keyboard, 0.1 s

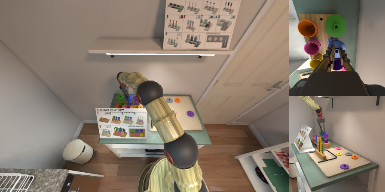R -164 727 653, 1 98 19, 5 -19 98, 16. Base. Camera 915, 0 75 67, 100 0 0

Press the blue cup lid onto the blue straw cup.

> d1 f1 w1 k2 x16
